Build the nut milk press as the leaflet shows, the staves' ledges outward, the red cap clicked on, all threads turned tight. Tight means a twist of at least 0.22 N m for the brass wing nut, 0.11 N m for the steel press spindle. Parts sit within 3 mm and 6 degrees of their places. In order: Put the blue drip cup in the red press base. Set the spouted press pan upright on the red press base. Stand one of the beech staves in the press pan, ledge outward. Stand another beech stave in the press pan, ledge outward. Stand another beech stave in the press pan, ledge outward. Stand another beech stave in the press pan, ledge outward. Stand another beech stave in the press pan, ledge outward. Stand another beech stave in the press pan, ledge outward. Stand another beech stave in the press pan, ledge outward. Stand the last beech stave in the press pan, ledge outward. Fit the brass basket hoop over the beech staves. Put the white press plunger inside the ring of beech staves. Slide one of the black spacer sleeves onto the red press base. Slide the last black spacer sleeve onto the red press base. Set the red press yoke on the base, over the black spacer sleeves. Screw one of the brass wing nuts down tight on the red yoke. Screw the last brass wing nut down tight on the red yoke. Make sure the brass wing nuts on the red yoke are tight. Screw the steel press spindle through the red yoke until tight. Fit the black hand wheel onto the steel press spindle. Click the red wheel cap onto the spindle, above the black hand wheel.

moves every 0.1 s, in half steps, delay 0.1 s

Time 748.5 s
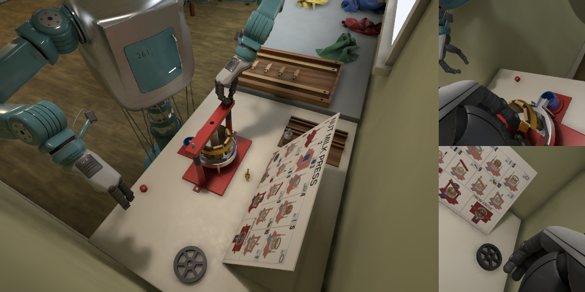C551 R435622314500600500580500440033t515523625i521571625m504571625e347582350 L500624400500600499581501558006t519465624i523441625m504448623e540575481

L497500502502570499500t496475490i497520491m501503499
L498500504502566499500
L498500504502552499500t494475489i497519491m501500500
L499500506502536499500
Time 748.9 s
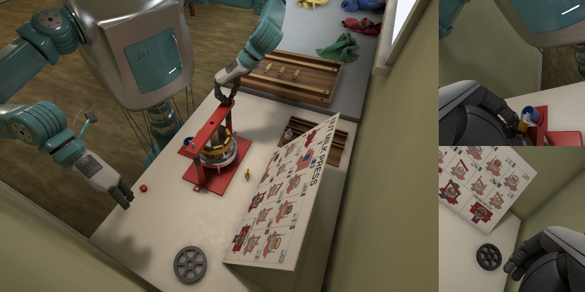C551 R435622314500600500580500440033t515523625i521571625m504571625e347583350 L500623400499600499599501514005t522465624i523440626m504450623e536577469

L499500506502528499500t492475489i498521491e489492478
L498500504502524499500
L498500504500524497500t490477490i501523490
L498500504500528497500
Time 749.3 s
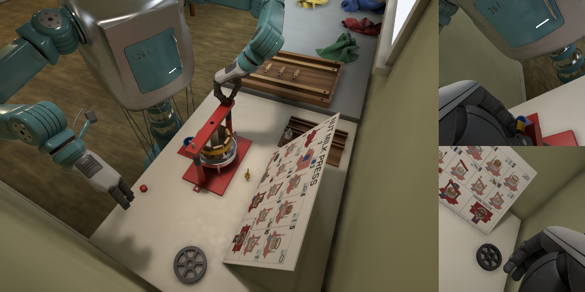C551 R435622314500600500580500440033t515523625i521571625m504571625e347583350 L500623400499600499600501492004t522464623i517439625m504450623e533576464

L498500504503542498500t489477490i503524490m500499501
L498500504503556498500t487477490i503523491m500497502
L498502504502550499500i504524489
L499504506502536499500t485479490i503522491
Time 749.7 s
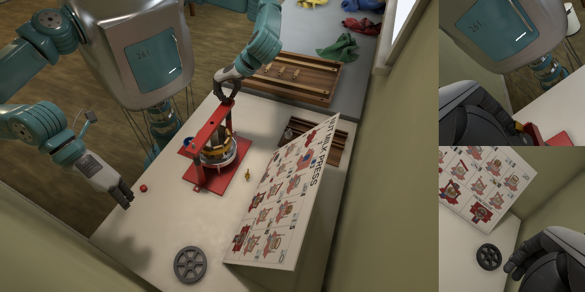C551 R435622314500600500580500440033t515523625i521571625m504571625e347583350 L499623399499600499592500461001t523460622i521439626m504450623e528576455

L501500502500494500500t495479491i497521491m500506497
hold
hold
Lt498479490i502521492
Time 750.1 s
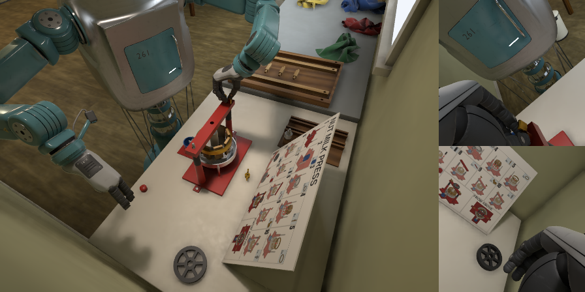C551 R435622314500600500580500440033t515523625i521571625m504571625e347583350 L500622400499600499592500461000t521459622i518440625m504453622e528576456

Lt499477490
L500500500500500500500
hold
Lt496478490i501521491m500501500
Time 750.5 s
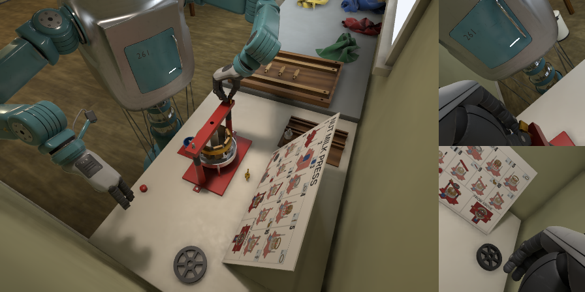C551 R435622314500600500580500440033t515523625i521571625m504571625e347583350 L499622399498600498592501461000t523460623i519442626m504455621e528576456

hold
hold
hold
hold
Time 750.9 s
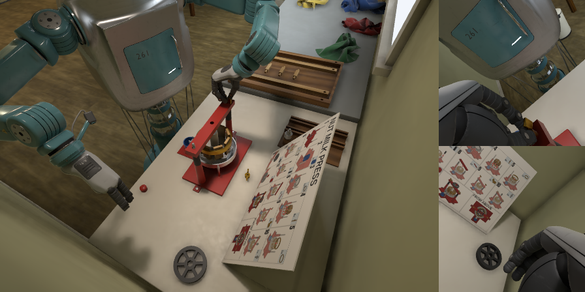C551 R435622313500600500580500440033t515523625i521571625m504571625e346583350 L498622398498600497592501461000t530462623i527442626m504456621e528576456

Lt491478491
Lt495491497i496507497
Lt500501500i500499500
Lt500501500m500499500
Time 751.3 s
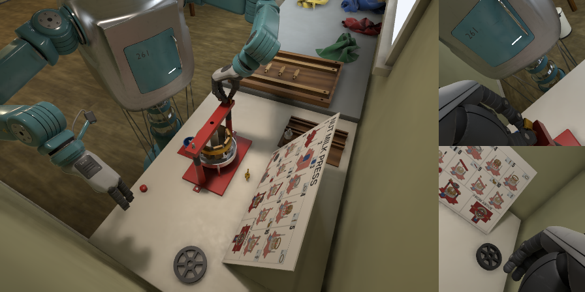C551 R435622313500600500580500440033t515523625i521571625m504571625e347583350 L498622398498600497592501461000t529462623i526442626m504456621e528576456

Lt501502500i502498500m500497500
Lt500502500i502497500m500496500
Lt498505500i502495500m500493501
Lt491512501i500489500m499484503
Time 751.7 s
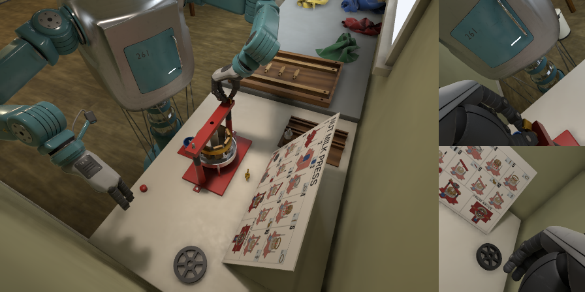C551 R435622313500600500580500440033t515523625i521571625m504571625e347583350 L498622398498600498592501461003t530464623i526441625m504452621e528576456

Lt489514502i497488500m500484504
Lt487510501i496490500m500487503
Lt492501500i495495499
Lt496497500i497501500
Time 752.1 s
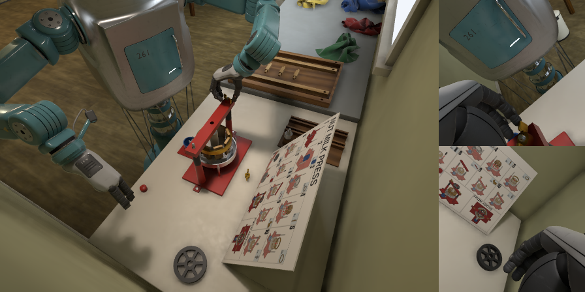C551 R435622314500600500580500440033t515523625i521571625m504571625e347583350 L499622400498600499592501460030t517477624i523429625m504435625e529576456

Lt499496500i499504500
Li500505500
Li500503500m500499500
Lt499498500
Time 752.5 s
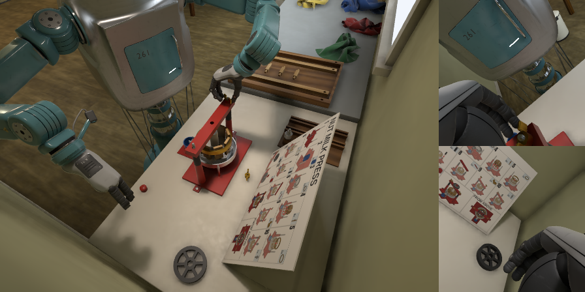C551 R435622314500600500580500440033t515523625i521571625m504571625e347583350 L499622400499600499592501460026t516474625i521433625m504433625e529576456

Lt499497499
Lt500495499i500502500m500501500
R510500503500504500500 L499490498i500501500
R523500508500510500500 L499476498500502500500
R548502515500520500500 L499450498i500501499m500501500
R572504522500530500500 L499426498
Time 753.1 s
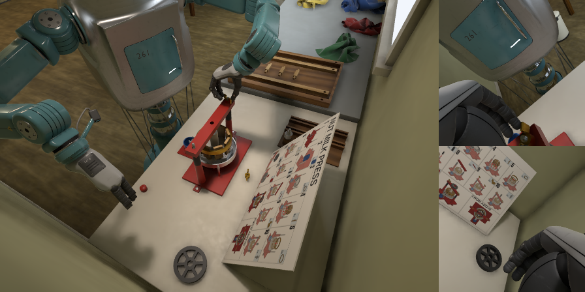C551 R437622314500600500578500437033t515523625i521571625m504571625e349584349 L499620400499600499592501460023t517472624i521433625m504434625e528575456

R592504528500538500500 L500416500t499503500i500499500m500499500
R601502531500542500500 L500414500t499503501i500499501e495450496
R572502524500530500500 L500442500
R530500511 L500478500
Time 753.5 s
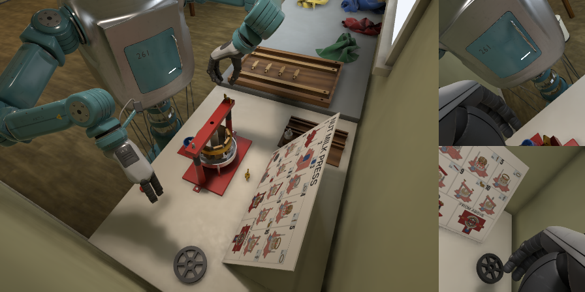C551 R455622320500600501559500419033t515523625i521571625m504571625e369590345 L499603399499600499592501460023t515472624i521433625m504434625e528567455

R503500500
hold
hold
hold
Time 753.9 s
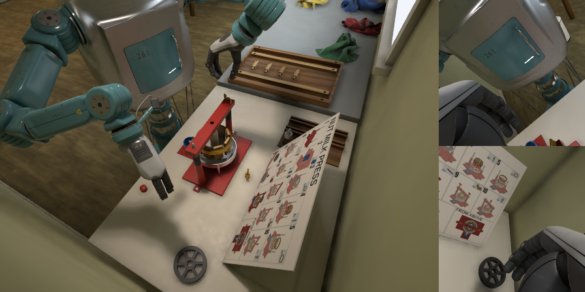C551 R459623321500600500555500416033t515523625i521571625m504571625e374591344 L499600399499600499591501460025t515473625i521433625m504433625e527565454

R512500503500506500500 L500500500
R526500508500510500500
R542502514500516500500
R549502516500520500500
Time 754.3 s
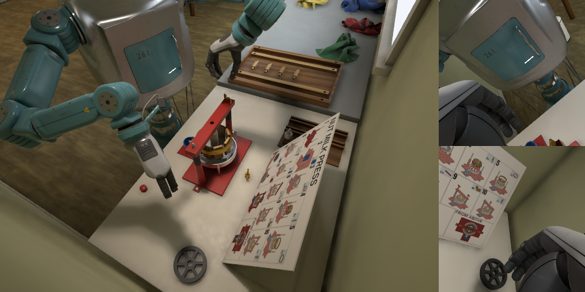C551 R464623323500600500549500413033t515523625i521571625m504571625e380592344 L499600399499600499592501460025t515473625i521433625m504433625e527565454

R545500514498520501500
R533500511498514501500
R517502507
R506500501500502500500
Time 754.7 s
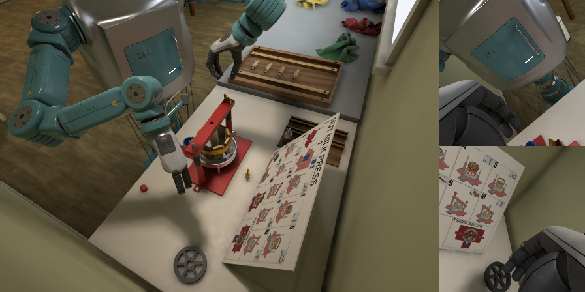C551 R471623325500600500540500408033t515523625i521571625m504571625e389593345 L499600399499600499592501460025t515473625i521433625m504433625e527565454

R500500500
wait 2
R501500502 B500499500
R502500506 B501497500
R504500509 B502495500
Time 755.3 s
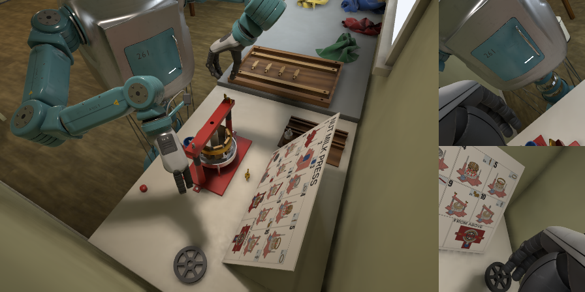C551 R471623325500600500539500408033t515523625i521571625m504571625e390593345 L499600399499600499592501460025t515473625i521433625m504433625e527565454

R507500513 B503493500
R509500516 B503491500
R510500520 B504490500
R510500525 B504489500
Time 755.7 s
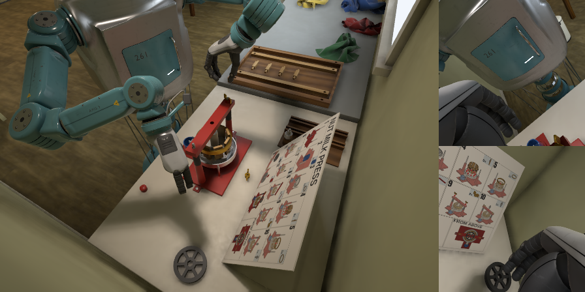C551 R471623325500600500539500408033t515523625i521571625m504571625e391593342 L497600396499600499592501460025t515473625i521433625m504433625e525565450

R513502525 B505487500
R514500527 B505486500
R513500528 B505486500
R513500528 B505486500
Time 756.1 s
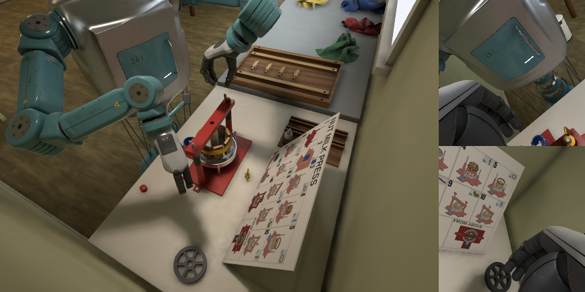C551 R471623325500600500539500408033t515523625i521571625m504571625e391594339 L495600391499600499592501460025t515473625i521433625m504433625e523565446

R514500529 B505486500
R514502527e518498504 B505486500
R513500525e517496503 B505487500
R513498525 B505488500
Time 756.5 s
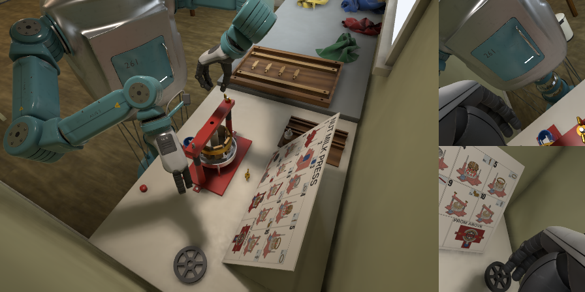C551 R471623325500600500539500408033t515523625i521571625m504571625e392594334 L492600385499600499592501460025t515473625i521433625m504433625e520565440

R512500523 B504488500
R510500520 B504490500
R507500517 B503492500
R508500514 B503493500
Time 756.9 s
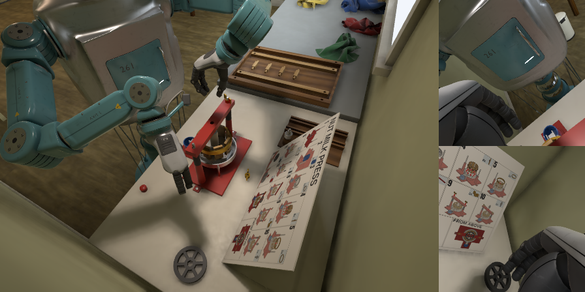C551 R471623325500600500539500408033t515523625i521571625m504571625e393594330 L489600380499600499591501460025t515473625i521433625m504433625e518565435

R505500511 B502495500
R502500506 B501497500
hold
R501500502
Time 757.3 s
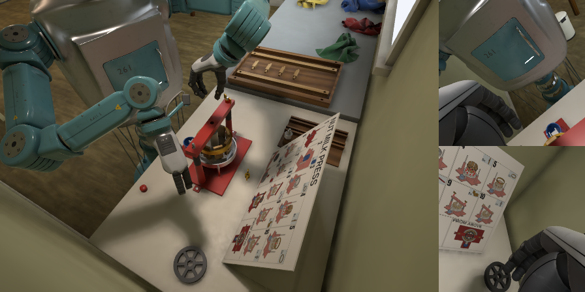C551 R471623325500600500539500408033t515523625i521571625m504571625e393595328 L488600378499600499591501460025t515473625i521433625m504433625e517565433

hold
hold
hold
R500506500e504520505 L500506500e499528496
